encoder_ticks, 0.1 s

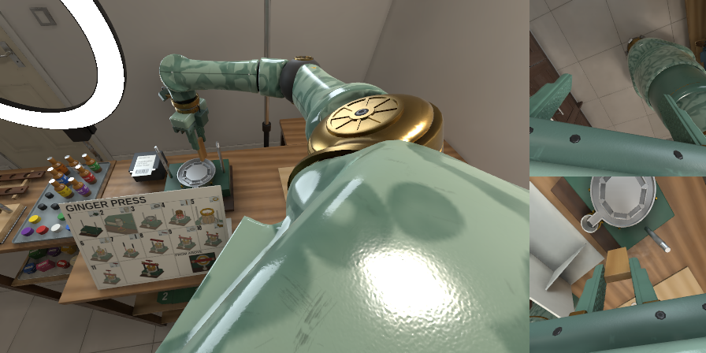R joints 62 60 -65 84 110 -107 45, 468 -428 1117, 0 0 -100, 15 -99 0, 30. L joints -38 51 -8 129 59 -90 62, 154 336 940, 0 0 -100, 0 -100 0, 110. Torso joints 534. Base. Head -63 51. Camera 54 -68 1567, 29 -57 -77, -89 -46 0
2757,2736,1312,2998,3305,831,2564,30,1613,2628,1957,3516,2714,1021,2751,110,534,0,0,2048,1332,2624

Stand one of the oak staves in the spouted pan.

2825,2634,1323,2842,3312,761,2447,1,1613,2629,1957,3515,2715,1022,2750,110,534,0,0,2048,1332,2624
